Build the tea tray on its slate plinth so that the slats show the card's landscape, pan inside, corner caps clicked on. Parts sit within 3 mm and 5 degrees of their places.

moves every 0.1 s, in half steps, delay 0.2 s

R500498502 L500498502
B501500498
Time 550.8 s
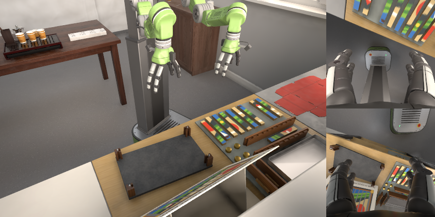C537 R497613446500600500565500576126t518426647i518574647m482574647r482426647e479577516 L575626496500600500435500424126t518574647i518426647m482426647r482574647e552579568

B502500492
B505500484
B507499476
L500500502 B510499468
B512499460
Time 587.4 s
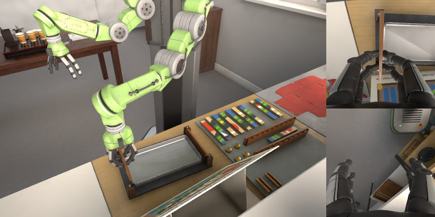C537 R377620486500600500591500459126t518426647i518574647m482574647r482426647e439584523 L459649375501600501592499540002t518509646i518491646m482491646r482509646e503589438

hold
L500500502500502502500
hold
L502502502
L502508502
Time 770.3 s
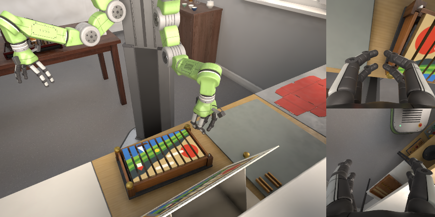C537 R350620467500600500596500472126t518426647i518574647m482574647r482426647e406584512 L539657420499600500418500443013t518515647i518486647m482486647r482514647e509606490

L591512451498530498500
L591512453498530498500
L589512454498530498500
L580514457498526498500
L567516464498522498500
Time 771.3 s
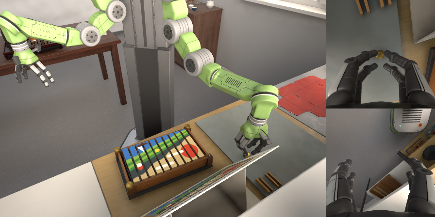C537 R350620467500600500596500472126t518426647i518574647m482574647r482426647e406584512 L579667398499600500401499484014t518515647i518485647m482485647r482515647e533599459

hold
hold
L498508502
L498518502
L500522502
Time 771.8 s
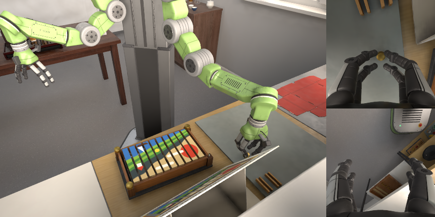C537 R350620467500600500596500472126t518426647i518574647m482574647r482426647e406584512 L579668398500600500401500484014t518515647i518485647m482485647r482515647e533600459

L500518502
L500508502
hold
hold
Lt500497500i500503500m500503500r500497500
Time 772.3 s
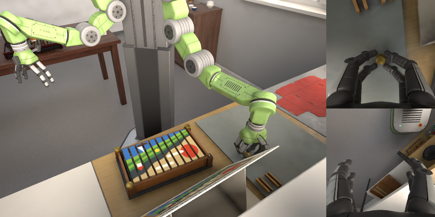C537 R350620467500600500596500472126t518426647i518574647m482574647r482426647e406584512 L579673398500600500401500484014t518515647i518485647m482485647r482515647e533600459

Lt500495500i500505500m500505500r500495500
Lt500495500i500505500m500506500
Lt500495500i500506500m500506500r500495500
Lt500495500i500506500m500506500r500495500
Lt500495500i500506500m500505500r500495500
Lt500497499i500505498m500505498r500496498
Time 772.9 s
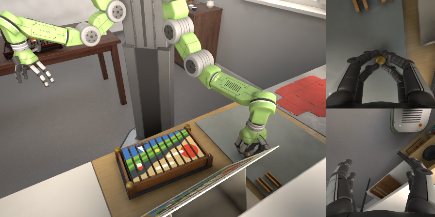C537 R350620467500600500596500472126t518426647i518574647m482574647r482426647e406584512 L579673398500600500401500484003t518509647i518490647m482491647r482510647e533600459

Lt500490495i500515493m500515493r500486493
Lt500484491i500523487m500523487r500477488
Lt500482490i500526485m500525485r500475486
Lt500483491
L498494502
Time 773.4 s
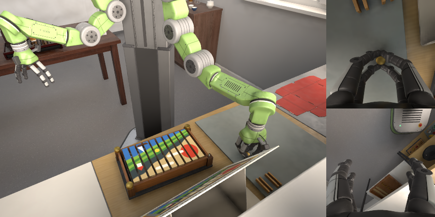C537 R350620467500600500596500472126t518426647i518574647m482574647r482426647e406584512 L579673398500600500401500484000t519506646i518495647m482495646r482506646e533600459

L498472500
L492448499
L468442493500504500500
L441450488500508500500
L418462482500510500500
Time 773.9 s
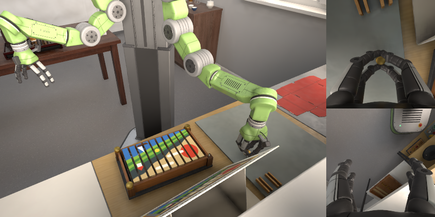C537 R350620467500600500596500472126t518426647i518574647m482574647r482426647e406584512 L579669398500600500401500484000t519505646i518495646m482495646r482506646e532600460

L405472478500512500500
L398476478500512502500
L400476477500512502500
L409480480500512502500
L420484482500510502500
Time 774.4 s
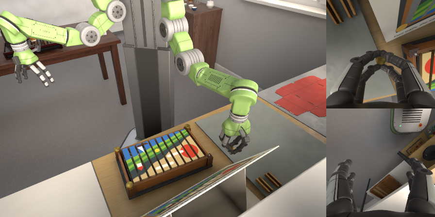C537 R350620467500600500596500472126t518426647i518574647m482574647r482426647e406584512 L557657393500600499400500493000t519505646i518495646m482495646r482506646e523600463

L441498488500506502500
L464510492500504500500
L485510497
hold
L501500504500500502500
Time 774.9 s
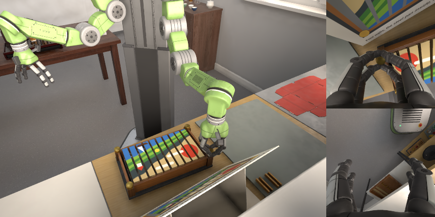C537 R350620467500600500596500472126t518426647i518574647m482574647r482426647e406584512 L538656389501600500400501501000t519505646i518495646m482495646r482506646e517600463

L501500504
hold
L500504502
L500508502
L500510502
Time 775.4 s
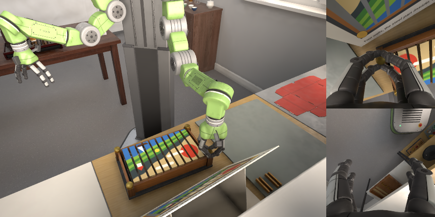C537 R350620467500600500596500472126t518426647i518574647m482574647r482426647e406584512 L538656389500600500400500501000t519505646i518495646m482495646r482506646e517601462

L500508502
L500508502
L500508502
hold
hold
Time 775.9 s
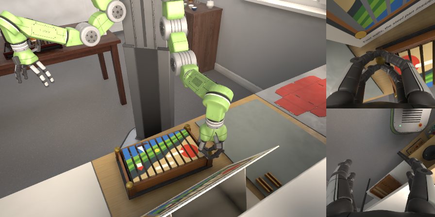C537 R350620467500600500596500472126t518426647i518574647m482574647r482426647e406584512 L538659389500600500400500501000t519505646i518495646m482495646r482506646e517601463

Lm500524486r500476487
hold
Li500524486
Lt500489494i500517490m500517490r500484491
Lt500500498i500503497m500502497r500497497
Lt500508500i500492500m500492500r500507500
Lt500508501i500491501m500491501r500508501
Lm500493501
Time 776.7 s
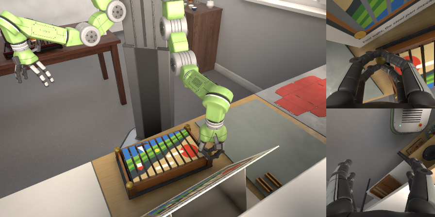C537 R350620467500600500596500472126t518426647i518574647m482574647r482426647e406584512 L538660389500600500400500501000t519506646i518495646m482495646r482506646e517601463

hold
hold
L500496502
L498478502
L499464506t500497500i500504500m500503500r500497500
L499474516t500495500i500506500m500505500r500495500
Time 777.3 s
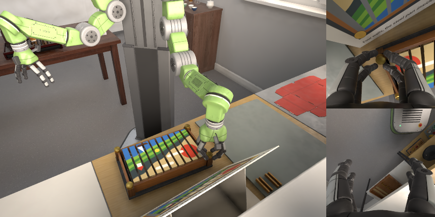C537 R350620467500600500596500472126t518426647i518574647m482574647r482426647e406584512 L538660389500600500400500501012t519514647i518486647m482486646r482514647e517601463

L501492526t500495500r500495500
L500504524t500495500i500506500m500505500r500495500
L500508514t500495500i500505500m500505500r500495500
L501510506t500496500m500505500r500495500
L500510502t500495497i500508496m500507497r500493497
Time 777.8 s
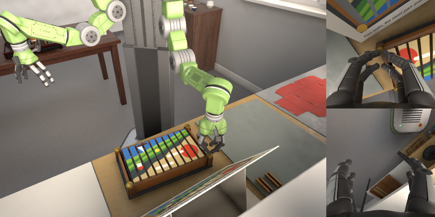C537 R350620467500600500596500472126t518426647i518574647m482574647r482426647e406584512 L538655393500600500400500501000t519508647i518492647m482491647r482509647e516601466

L500512502t500493497i500510496m500508496r500491496
L498516502t500492496i500511495m500510495r500490495
Lt500486494i500519491m500518491r500482491
Lt500481490i500526485m500525486r500475485
Lr500475486
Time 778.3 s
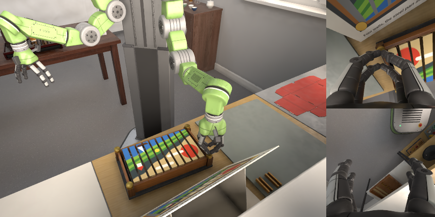C537 R350620467500600500596500472126t518426647i518574647m482574647r482426647e406584512 L538657393500600499400500501000t518506647i518494647m482494646r482506647e516602467

Lr500476486
hold
Li500525486
L501510504
L501494506
L499474508t500483491m500523487
L498454511t500496497i500511494m500510494r500490494
L495450517t500520501i500484501m500483501r500517501
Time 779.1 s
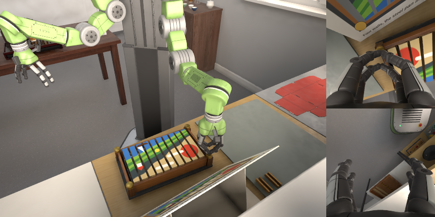C537 R350620467500600500596500472126t518426647i518574647m482574647r482426647e406584512 L538657394500600500400500501000t518505646i518495646m482495646r482505646e516602467

L493450528t500536501i500465501m500465501r500535501
L489454539t500532501i500463501m500464501r500536501
Re500502500 L486460545t500520499e489474539
L484464550
L486470549
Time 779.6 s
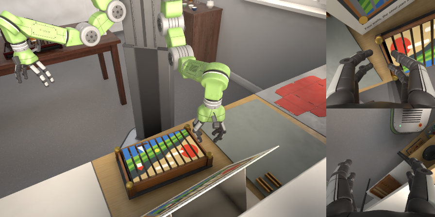C537 R350620467500600500596500472126t518426647i518574647m482574647r482426647e406584512 L536644399500600499400500501052t518536648i518468648m482468648r482532648e514598472

L488478545
L490482534
L492486526
L497492515
hold
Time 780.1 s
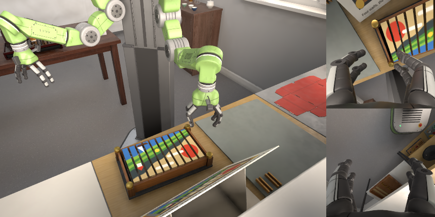C537 R350620467500600500596500472126t518426647i518574647m482574647r482426647e406584512 L533637411500600499400500501070t518543647i518457647m482457647r482543647e511594482

hold
hold
hold
hold
hold
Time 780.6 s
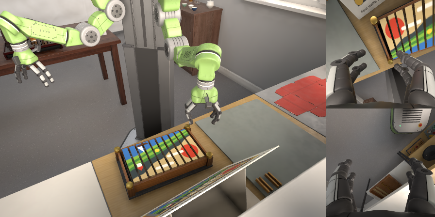C537 R350620467500600500596500472126t518426647i518574647m482574647r482426647e406584512 L532636412500600500400500501070t518543647i518457647m482457647r482543647e511593484

hold
hold
hold
hold
hold
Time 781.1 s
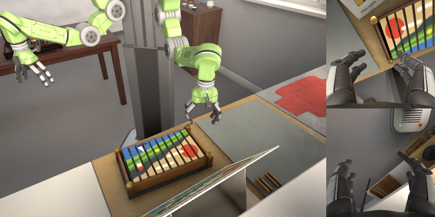C537 R350620467500600500596500472126t518426647i518574647m482574647r482426647e406584512 L532636412500600500400500501070t518543647i518457647m482457647r482543647e511593484

hold
hold
hold
hold
hold
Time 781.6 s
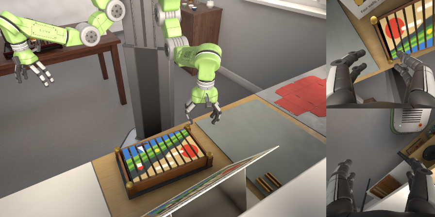C537 R350620467500600500596500472126t518426647i518574647m482574647r482426647e406584512 L532636412500600500400500501070t518543647i518457647m482457647r482543647e511593484

done
